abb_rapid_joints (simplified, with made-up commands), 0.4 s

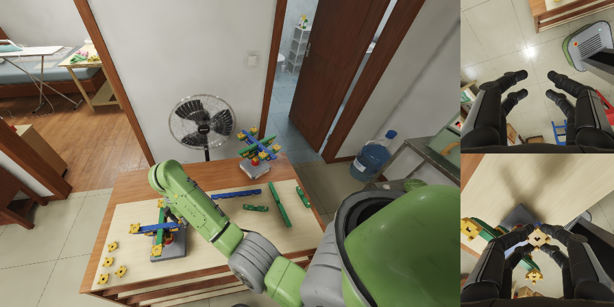R joints -26 -11 71 53 121 147 -68, 466 -8 1034, 0 1 -100, -83 -56 0, 9, tips 19 -11 146, 18 13 146, -18 11 147, -18 -13 146. L joints 51 -23 80 57 63 -152 69, 328 499 1045, 0 0 -100, -55 -84 0, 31, tips 18 24 146, 18 -23 146, -18 -24 147, -18 24 146. Torso joints 834. Base. Head -25 45. Camera 107 -32 1684, 64 -30 -70, -42 -91 0
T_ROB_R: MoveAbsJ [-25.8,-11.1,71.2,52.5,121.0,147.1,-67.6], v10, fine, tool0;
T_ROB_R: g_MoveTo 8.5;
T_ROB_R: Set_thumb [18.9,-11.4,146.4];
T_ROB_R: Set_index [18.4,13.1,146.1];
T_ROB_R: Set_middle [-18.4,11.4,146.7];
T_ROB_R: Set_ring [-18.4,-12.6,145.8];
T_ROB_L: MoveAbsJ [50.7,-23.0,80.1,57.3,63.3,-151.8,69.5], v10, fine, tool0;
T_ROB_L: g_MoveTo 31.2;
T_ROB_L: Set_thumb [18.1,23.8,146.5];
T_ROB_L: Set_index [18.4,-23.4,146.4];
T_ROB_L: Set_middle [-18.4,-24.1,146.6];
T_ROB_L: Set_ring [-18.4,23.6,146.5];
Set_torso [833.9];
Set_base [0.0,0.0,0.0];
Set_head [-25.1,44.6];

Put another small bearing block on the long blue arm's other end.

T_ROB_R: MoveAbsJ [-25.3,-10.6,67.4,54.5,124.0,144.3,-65.6], v50, fine, tool0;
T_ROB_R: g_MoveTo 0.0;
T_ROB_R: Set_thumb [18.5,-4.9,143.6];
T_ROB_R: Set_index [19.4,4.1,142.8];
T_ROB_R: Set_middle [-17.4,2.1,143.4];
T_ROB_R: Set_ring [-17.4,-3.9,142.0];
T_ROB_L: g_MoveTo 31.8;
T_ROB_L: Set_index [18.4,-23.5,146.3];
T_ROB_L: Set_middle [-18.4,-24.2,146.5];
T_ROB_L: Set_ring [-18.4,23.3,146.4];
Set_base [0.0,0.1,0.0];
Set_head [-25.0,44.6];
